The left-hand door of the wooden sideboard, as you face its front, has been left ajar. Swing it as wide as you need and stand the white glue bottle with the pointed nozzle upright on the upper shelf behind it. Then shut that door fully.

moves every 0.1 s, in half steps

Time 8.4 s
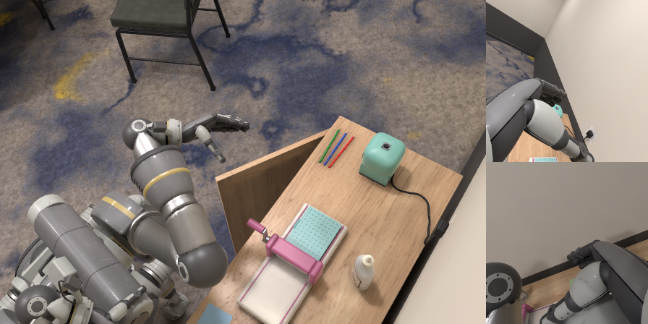C559 R439723303573548549549515414080t513490603i518589604m503590605r489590602l476588586e392727230 L477713392583526450449500414081t513510603i518411604m503411605r489410602l476412586e462719326

hold
hold
L499498504499498499500
L499494510499494496500e510504507
L497488517500490494500e517506517
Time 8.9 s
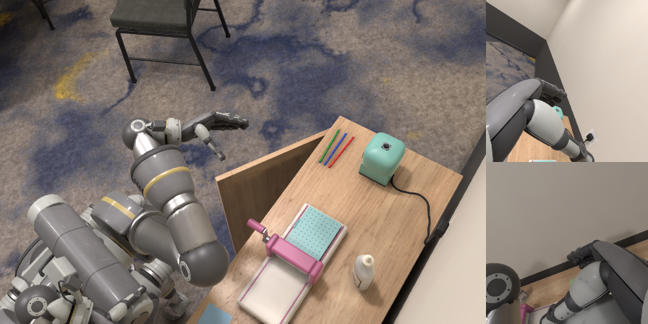C559 R439723303573548549549515414080t513490603i518589604m503590605r489590602l476588586e392727230 L477712393585524453451500413081t513510603i518411604m503411605r489410602l476412586e463720327

L494484523500486492500e525510520
L491480528500482489500e528512523
L489474531500480486500e532514530
L486468534503476483500e537518540
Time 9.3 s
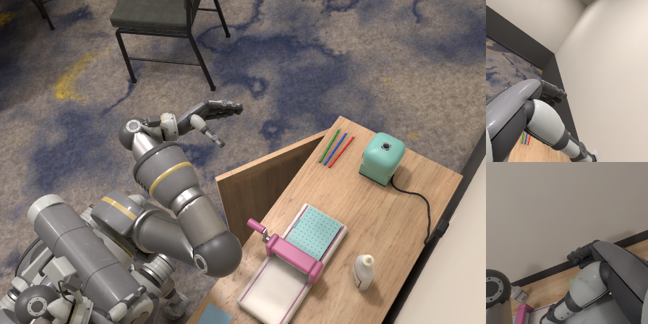C559 R439723303572548549549515414080t513490603i518589604m503590605r489590602l476588586e392727230 L475707400592516465464504407081t513510603i518411604m503411605r489410602l476412586e469722332

L483464534504474482500e540522542
L477460531506474480500e545526548
L476454527510472479500e544530558
L475448523513472476500e542532562
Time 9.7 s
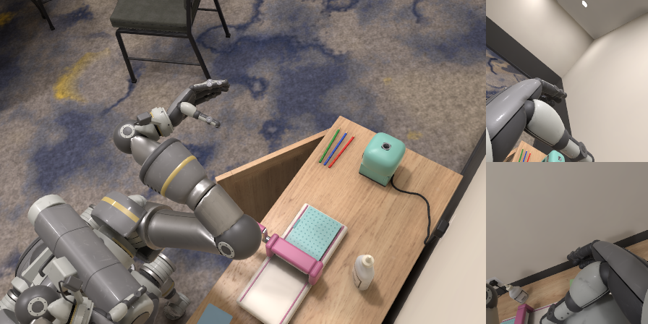C559 R439723303572548549549515414080t513490603i518589604m503590605r489590602l476588586e392727230 L470697407599503486486514402081t513510603i518411604m503411605r489410602l476412586e479728343

L473444513517474475500e544538569
L475442500521476476500e540540574
L482444484527478479500e537546582
L489444469531480480500e532550589
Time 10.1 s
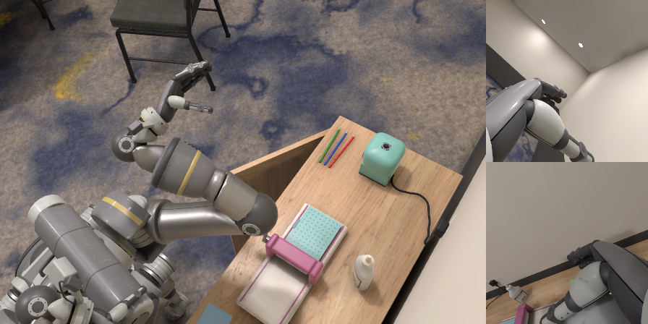C559 R439723303572548549549515414080t513490603i518589604m503590605r489590602l476588586e392727230 L466684406599486503507532405081t513510603i518411604m503411605r489410602l476412586e487736359

L496448459535484484500e524548592
L510456445540490489500e515548595
L530468431541494496500e508550599
L547484422542496503500e498550603
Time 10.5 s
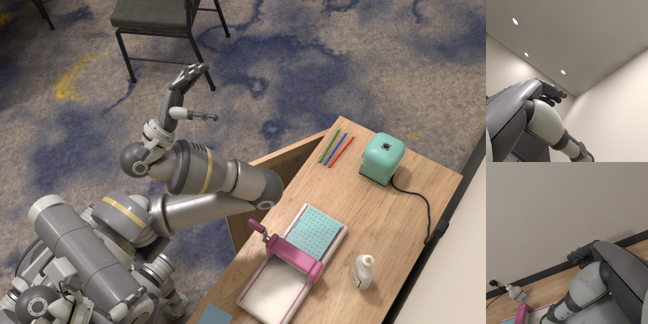C559 R439723303572548549549515414080t513490603i518589604m503590605r489590602l476588586e392727230 L469675393598479506517557420081t513510603i518411604m503411605r489410602l476412586e491747380

L561502422541500510500e489548605
L576524424540504517500e479546606
L591546429537506526500e470542603
L602570441532506535500e460534599
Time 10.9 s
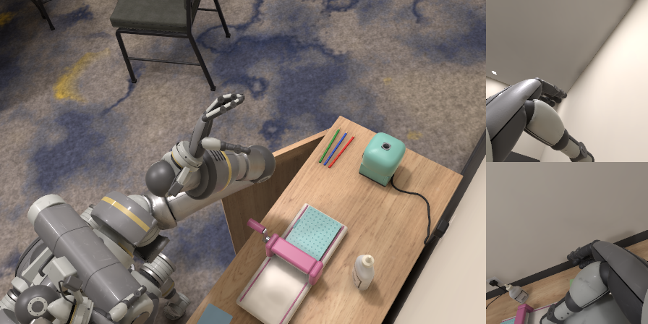C559 R439723303572548549549515414080t513490603i518589604m503590605r489590602l476588586e392727230 L487683377600493499505579439081t513510603i518411604m503410605r489410602l476412586e487757403

L603590456527504541500e452530602
L600610476521502547500e443524599
L595628496515500550500e435518590
L586640516510496552500e429510585
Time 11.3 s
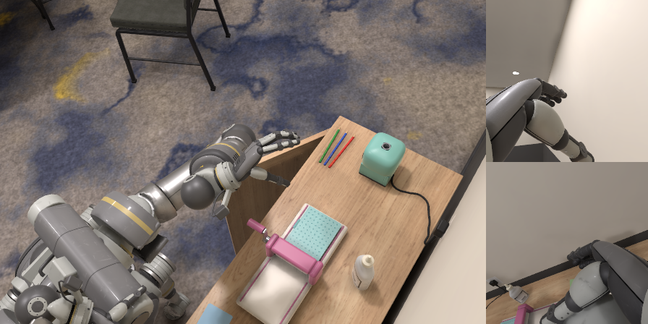C559 R439723303572548549549515414080t513490603i518589604m503590605r489590602l476588586e392727230 L509709373596528500475584452081t513510603i518411604m503410605r489410602l476412586e475762424

L571646534504490555500e428502575
L552648552497484554500e426498565
L534648565493480552500e425494561
L517644576491478551500e424492551
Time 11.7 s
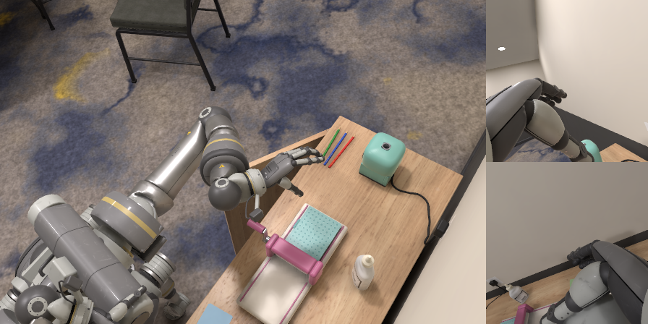C559 R439723303572548549549515414080t513490603i518589604m503590605r489590602l476588586e392727230 L519743385577564510451568445081t513510603i518411604m503410605r489410602l476412586e459761439

L498632583490474547500e425488544
L483620585489470542500e428482538
L472612582487468538500
L463598576489468534500
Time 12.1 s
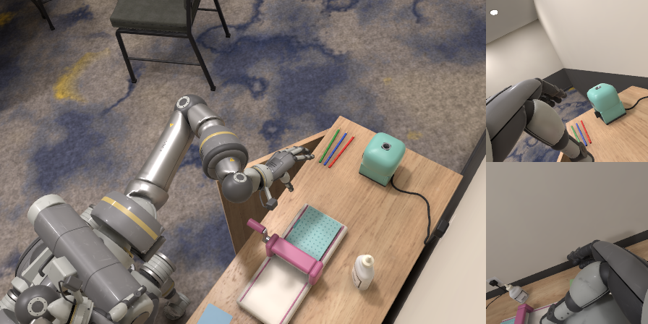C559 R439723303572548549549515414080t513490603i518589604m503590605r489590602l476588586e392727230 L514770404550585518448546429081t513510603i518411604m503410605r489410602l476412586e443758448

L456582572489470528500
L455570565490472524500e446478514
L455558557491472523500e456480510
L458546548493474518500e463482506
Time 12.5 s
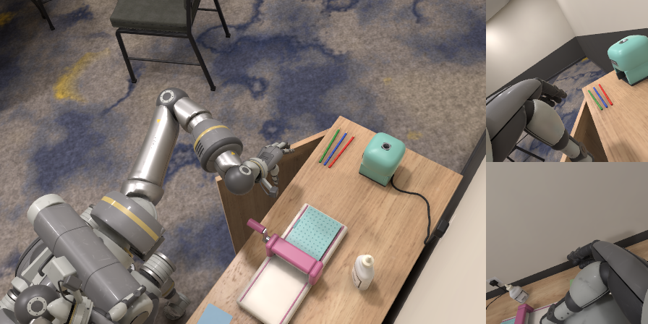C559 R439722303572548549549515414080t513490603i518589604m503590605r489590602l476588586e392727230 L503785418530593520458532415081t513510603i518411604m503410605r489410602l476412586e431754451

L465536538494480514500e469486503
L472526528496484510500e476490504
L477516520497488506500e484492501
L486510511499494504500
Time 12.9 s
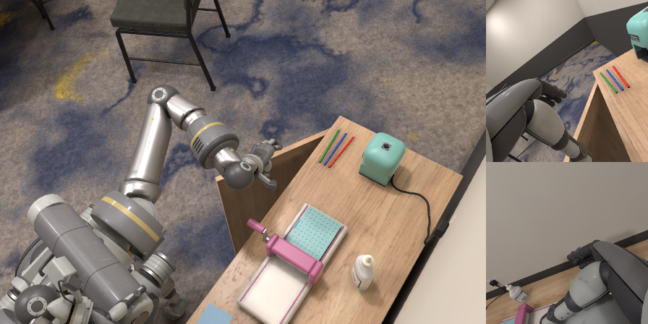C559 R439722303573548549549515414080t513490603i518589604m503590605r489590602l476588586e392727230 L497790424522595520465527410081t513510603i518411604m503410605r489410602l476412586e425751452

hold
hold
hold
hold
L499516513e486486500
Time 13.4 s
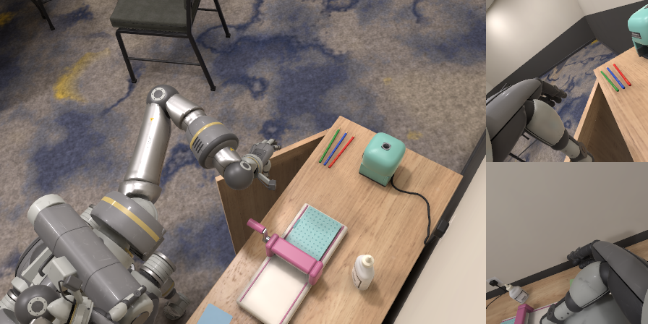C559 R439722303572548549549515414080t513490603i518589604m503590605r489590602l476588586e392727230 L497790424521596520465527410081t513510603i518411604m503410605r489410602l476412586e425751452

L497538525499504499500e469470497
L496562533496506499500
L494580531494508497500
L497594523494510497500
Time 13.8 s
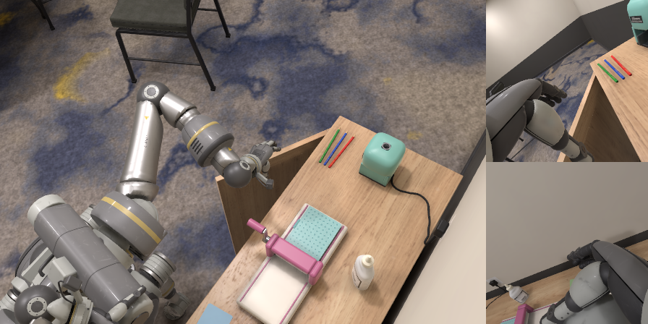C559 R439722303573548549549515414080t513490603i518589604m503590605r489590602l476588586e392727230 L496803430523596517462525411081t513510603i518411604m503410605r489410602l476412586e419747452

L500600508493512496500
L503602492493512496500e525522503
L503598483492512497500e534528503
L499588487492512497500e528522500
